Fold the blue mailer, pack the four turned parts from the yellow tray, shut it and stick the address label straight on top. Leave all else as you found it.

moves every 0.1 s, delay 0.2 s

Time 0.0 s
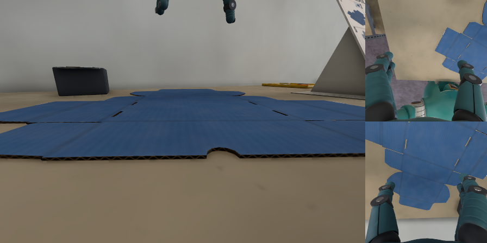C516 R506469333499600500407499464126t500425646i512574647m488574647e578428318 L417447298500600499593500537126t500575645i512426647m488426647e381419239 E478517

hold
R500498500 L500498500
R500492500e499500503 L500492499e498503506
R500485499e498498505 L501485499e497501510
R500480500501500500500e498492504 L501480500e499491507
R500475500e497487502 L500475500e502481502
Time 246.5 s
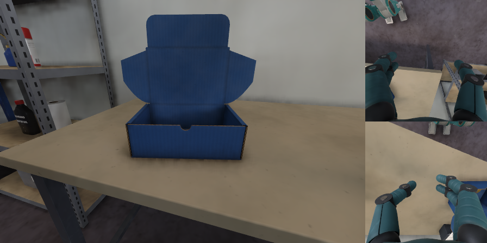C521 R571507295487599500401488492036t500473645i512527646m488527646e632451241 L408512283501600500403501524113t500566646i512436647m488435647e356472229 E500522

R488493514501489499500 L520502520501507499500t500494500i500511500m500511500
R486493517501488499500 L524503524501509499500t500494500i500511500m500511500
R485492521501486498500 L529504528500511500500t500494500i500511500m500511500e517523546
R484491522501484498500 L531504530500512500500t500493500i500511500m500511500e521511545
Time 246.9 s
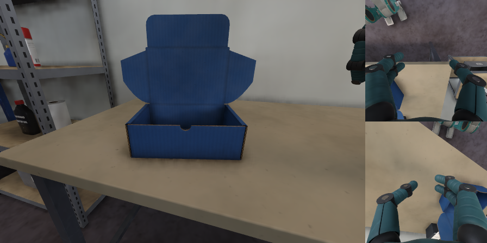C521 R566504302489599499404489475036t500473645i512526646m488526646e629457253 L417513292501600500406501535091t500557646i512449647m488448647e359466243 E500522

R483490522501484498500 L531503530501512500500t500492500i500511500m500512500e522504541
R483491521501484498500 L531503529501512500500t500491500i500512500m500512500e523501538
R483491521502484498500m500500501 L530502529500512500500t500491500i500512500m500512500e523496535
R483491521502484499500e480492521 L530498530500513500500t500491500i500505500m500505500e525491533
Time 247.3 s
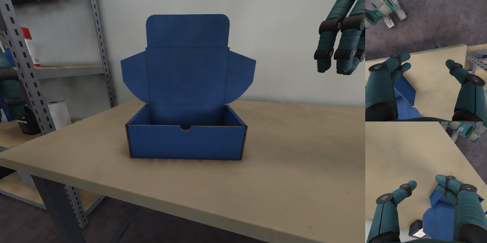C521 R559500311493600497412492453038t500472645i512527646m488527646e621461266 L431515304500600500414500552069t500548646i512462647m488462647e368473262 E500522

R483492521501485499500e480487519 L529494530501514500500t500491500i500506500m500505500e527492531
R483490521501485499500e479485518 L527487530501514499500t500489500e526487527
R483491521501484498500e479488517 L524483529500514499500t500499499i500502499e525485524
R484490521502484498500e479487516 L520475527500515500500t500492498i500508498m500508498e525479521
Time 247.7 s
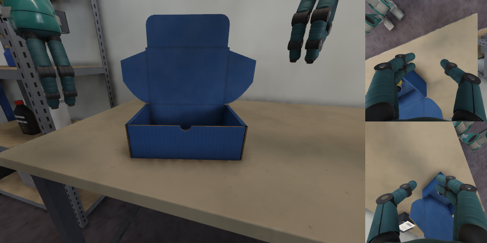C521 R551496321495600498425495434038t500472645i512527646m488527647e612459276 L444514317500600500427500568049t500537646i512471647m488471647e380471277 E500522

R485492521502484499500e479488514 L518471524500515500500t500494500i500501500m500501500e524477518
R486492522502484499500e479491513 L517468524501515500500t500491498i500505499m500506498e522473514
R487494522501485499500e479495513 L515469524501515500500t500483495i500510497m500511497e524474513
R489496522501485499500e480493511 L514472526500517500500t500500501i500497500m500497500e525476512
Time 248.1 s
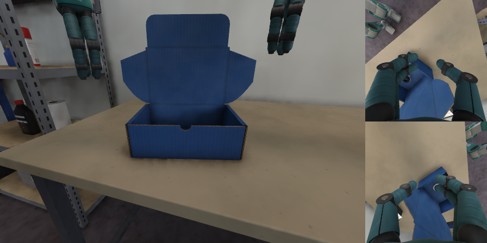C521 R545492330498600499444498417038t500472645i512527646m488527647e603454283 L453503329500600499444501583036t500529645i512476646m488475646e391462287 E500522

R491496523501484499500e481490509 L513477528500519500500t500505502i500494502e528479512
R493497523501484500500e481493509 L511483530500520500500m500492502
R494497523501484500500 L510488530501520500500
R495500523501484500500 L508496530500520500500
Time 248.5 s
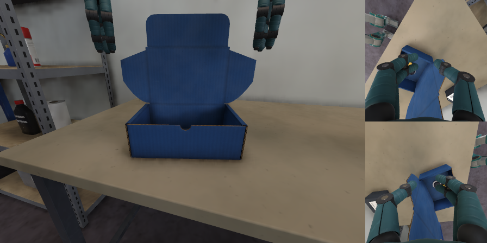C521 R541490340500600499465499406038t500472645i512527646m488527647e593450289 L459491340500600499468501595034t500526645i512475646m488475646e403452292 E500522

R496498523501484500500 L507497528500520500500
R497500521500486500500 L505499523501516500500
R497500517500489500500 L503499517501512500500
R498500509501494500500 L502500509501507500500
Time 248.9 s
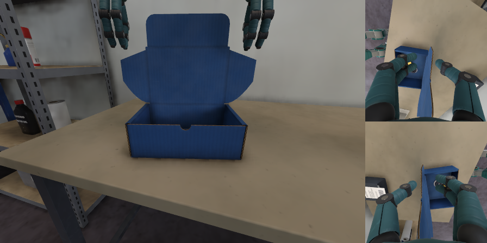C521 R539489350500600500488500401038t500472645i512527646m488527647e585450293 L463489353500600499497501600037t500528645i512474647m488473646e416450297 E500522

hold
L500500500
hold
R500501500500501500500t500505500i500496501m500494500 L500501500500499500500t500495500i500506500m500505500
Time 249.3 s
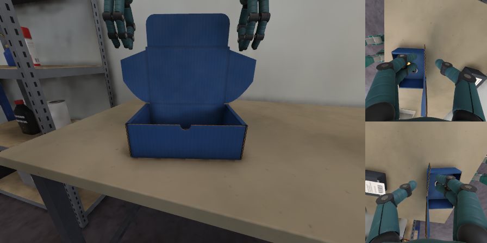C521 R538489353500600500495500400038t500472645i512527646m488527647e581450294 L464489356500600500505500600037t500528645i512474647m488473646e420450298 E500522

R501505498500505500500 L501506500500498500500
R501509497500509500500t500505500i500495500m500494500 L502510500500497500500t500495500i500506500m500505500
R502512496500511500500t500505500i500494500m500494500 L503511500500496500500t500495500i500506500m500505500
R502513497500510500500t500505500i500494500m500494500 L503512500500496500500t500495500i500506500m500505500
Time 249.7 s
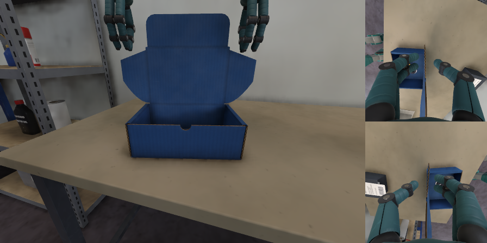C521 R538490353500600500490500400030t500476645i512524647m488522647e581450294 L464490356500600500503500600029t500524645i512478647m488477646e420450298 E500522

R501517498500506500500t500505500i500494500m500494500 L501517499t500495500i500506500m500505500
R499519499t500505500i500494500m500494500 L500520499t500495500i500506499m500505500
R499517499t500505500i500494500m500494500 L499517500t500495500i500506499m500505500
R500511500t500505500i500494500m500494500 L500511500t500495500i500506500m500505500
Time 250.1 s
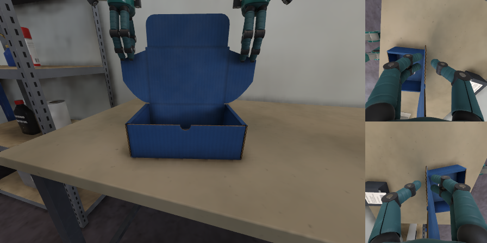C521 R539497352500600500479500402017t500482645i512517647m488516647e584453294 L465497356500600500499500600017t500518645i512485647m488483647e419453298 E500522

R501506500t500505500i500494500m500494500 L500505500t500495500m500505500
Rt500505500i500494499m500494499 Lt500495500i500505500m500505500
Rt500505500i500494499m500494499 Lt500495500i500506500m500505500
R499500499500502500500t500505500i500495500m500499500 L500500499500498500500t500495500m500505500
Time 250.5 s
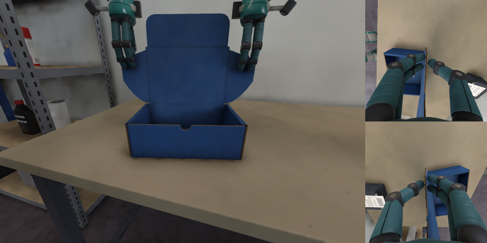C521 R539501352500600500479500402004t500488645i512510647m488509647e585456294 L465501356500600500499500600005t500512645i512491647m488488647e418456299 E500522

R499500497500508500500t500506497i500496498m500495497 L500500497500492500500t500501500i500500499m500505500
R498500494500514500500t500515492i500489495m500487494e504496498 L501501494500485500500t500494497i500506497m500504498e494497497
R498500493500516500500t500523486i500483490m500480489 L501501492501482500500t500483491i500513493m500511494
R497500493501517500500t500524485i500482490m500479489 L502501492501482500500t500475485i500519490m500517490
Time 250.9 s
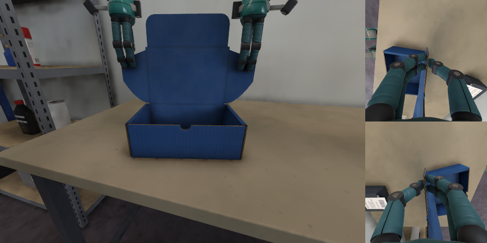C521 R539501351500600500471500404000t500491646i512507647m488507647e585456294 L465501355500600500490500600001t500511646i512493647m488492647e418456298 E500522

R497500493501517501500m500479489 L502501492501483499500t500474485i500519490m500519490
R496499493501517501500 L503500492501483499500t500475485
R496499493501517500500t500523486 L504500493501482500500i500518491
R495499494501516500500 L505500493502482500500
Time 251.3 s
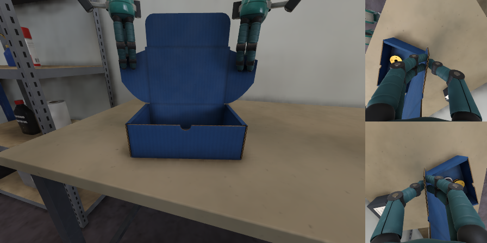C521 R538502348500600501448501415000t500492645i512505646m488507646e588456292 L465501352500600501464499593000t500508645i512496646m488493646e414456297 E500522

R495499494501516501500 L505500493502482499500
R494500494501517501500 L505500493501482499500
R494500494501517500500 L506501494501482499500
R494500495501517500500 L506501494502482499500
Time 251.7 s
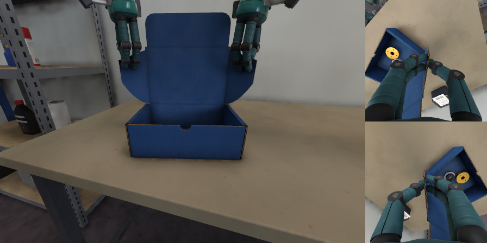C521 R536502345500600503428502430000t500492645i512505646m488506646e589456292 L467501349500600503440497580000t500508645i512496646m488493646e412456297 E500522

R493500495502517501500e501496499 L507501495502482498500e498498499
R493500495502516501500 L507501495501483498500
R493500496501516501500 L507501496501483499500
R493500497501517501500 L507501496502482499500
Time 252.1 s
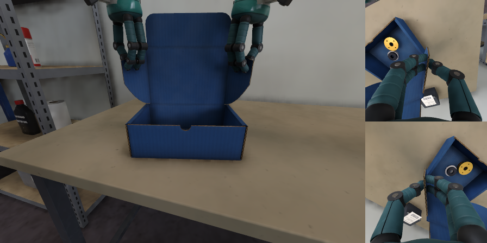C521 R534502343501600505413503451000t500492645i512505646m488506646e590455292 L469502346500600505421497561000t500508645i512496646m488493646e411456296 E500522

R493500497501517501500 L508501497502482499500
R493501497501516501500 L507502497502482498500
R493501498501516502500 L507502498502482498500
R492501498501516502500 L507501498502482498500
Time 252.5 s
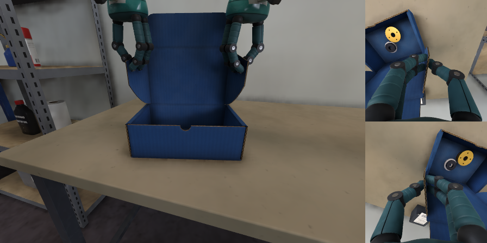C521 R531502341501600506403502474000t500492645i512505645m488506646e589455292 L471502344500600506408498538000t500508645i512496646m488493646e411456296 E500522

R492501498501517501500 L508501499501483498500
R493501499502517501500 L508502500501483498500e504497501
R493501499502516501500 L508501500502482498500
R493501500501516502500 L508501500502482498500
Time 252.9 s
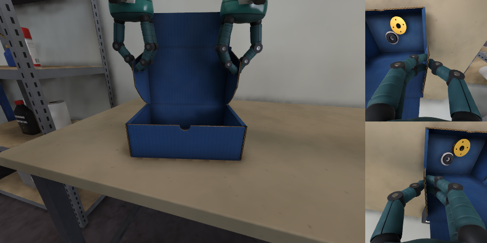C521 R528502340501600508400501499000t500492645i512505645m488506646e588455292 L474502343501600508401500513000t500508645i512496646m488493646e412457297 E500522

R493500500501516502500 L507501500502482498500
R494501499503515501500e499496500 L506502499503484499500
R495505493509509501500 L504505494509490499500
R498508486515503500500 L501509488515497499500
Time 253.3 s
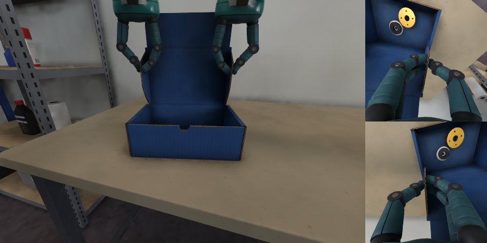C521 R525503340500599510403498524000t500492645i512505645m488506646e587456293 L477502342501599510401502486000t500508645i512496646m488493646e413456297 E500522

R500510483517500499500 L500511484518500499500
R499512484517500499500 L500512484518500499500
R499513485517500500500 L500513486518500500500
R500514486517500500500 L500514487518501500500
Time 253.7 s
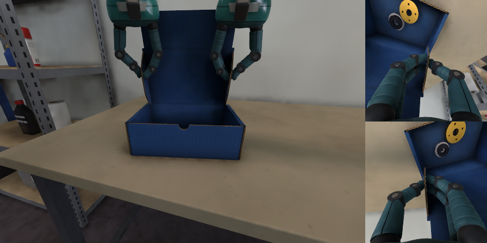C521 R525506335502595531404493528000t500492645i512505645m488506646e593455290 L478506337501595531402508481000t500508645i512496646m488493646e407457295 E500522

R500515487517500500500 L500514488517501500500
R499516488517500499500 L500515489517500499500e493509497
R500517489517500499500 L501516490518500499500
R500518490517500500500 L501517490518500500500i500517492m500519490
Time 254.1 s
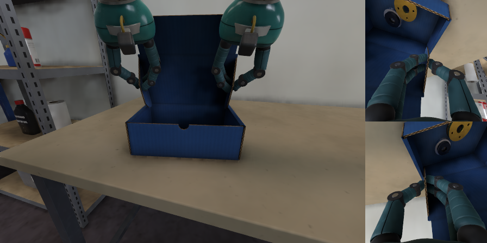C521 R524512330503583555404487525000t500492645i512505645m488506646e597458288 L477512332502584554402513484000t500508645i512496646m488493646e401461293 E500522

R500518491517500500500 L501517491518500500500
R500518493517500499500e491521505 L501516493518501500500
R500519494517500499500e489524505 L500517494518501500500
R500518495516500499500e490525504 L500516495516500500500
